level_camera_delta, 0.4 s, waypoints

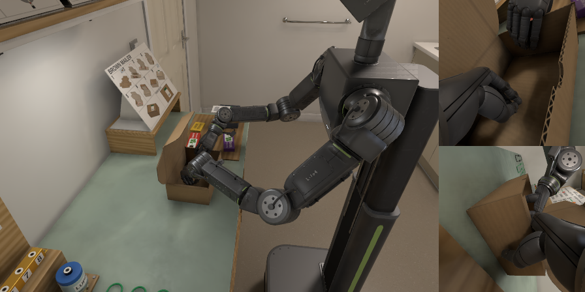R -77 716 968, -50 86 -7, -14 -17 -97, 4, tips 14 30 104, 20 46 104, 4 47 105, -10 50 101, -22 51 91. L -97 733 839, 6 99 14, 60 8 -80, 0, tips 10 -35 101, 19 -40 104, 2 -41 104, -10 -42 102, -23 -44 92. Base. Camera 1599, 0 56 83, 100 1 0

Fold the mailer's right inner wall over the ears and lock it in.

R499501503499500500496t502527487i498488494m500490495r499498499l501497499 L500503503500500500500t499499500i500502500m500499501r500499500l500499500
